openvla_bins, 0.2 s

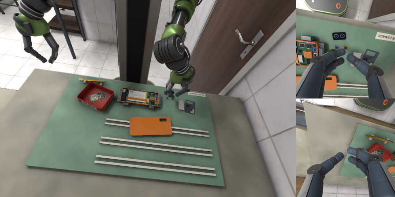R -384 -153 544, -5 75 66, 96 -15 25, 8, tips 0 -13 145, 12 12 147, -12 12 147. L 119 -20 627, -7 57 82, 100 5 5, 3, tips 0 11 145, 12 -9 147, -12 -9 147. Base. Camera 1388, 13 -56 -82

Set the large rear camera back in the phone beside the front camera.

128 128 128 128 128 128 16 128 128 128 128 128 128 128 128 128 126 134 137 127 134 136 8 128 128 128 128 128 128 128 128 128 128 128 128
